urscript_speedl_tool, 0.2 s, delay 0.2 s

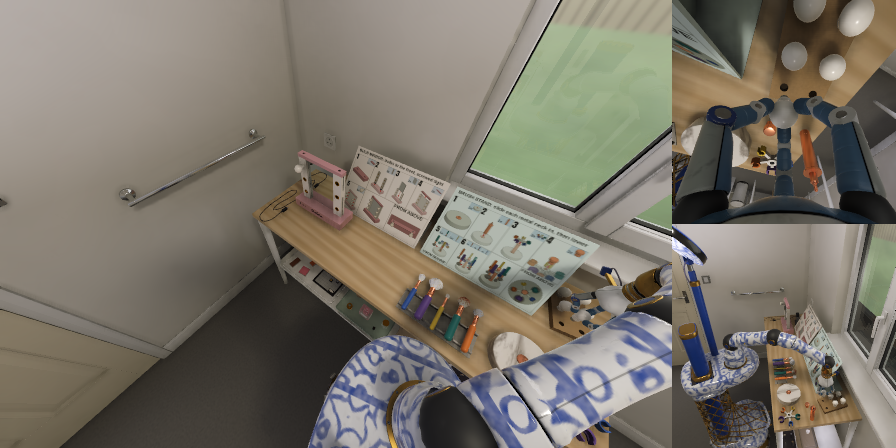R 757 699 228, 0 100 2, 72 2 -70, 28, tips 0 -21 146, 18 11 146, -20 12 146. Base. Head 22 50. Camera 809, 0 77 64, 100 0 0

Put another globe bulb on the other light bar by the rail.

speedl(in_tool([-0.083, -0.197, -0.054, 0.18, 0.31, -0.92]), a=5)
rq_move(232)
set_thumb([0.000, 0.000, 0.000])
set_index([0.000, 0.000, 0.000])
set_middle([0.000, 0.000, 0.000])
set_base([0.000, 0.000, 0.00])
set_head([0.00, 0.00])
